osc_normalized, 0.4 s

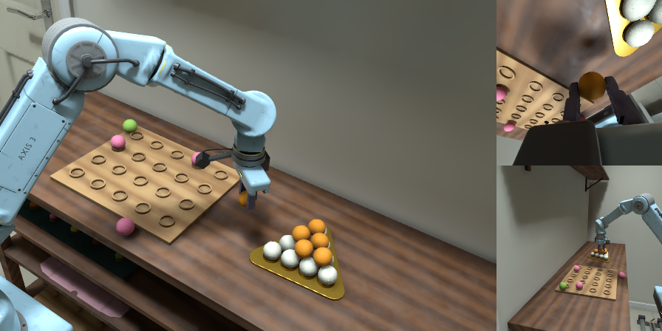R 549 -244 105, 0 0 -100, -62 -78 -1, 35. Base. Camera -147 -617 758, 71 38 -59, 52 -85 8

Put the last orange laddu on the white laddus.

[-0.065, -0.514, -0.011, 0.003, -0.010, -0.292, 0.12, 0.000, 0.000, 0.000]
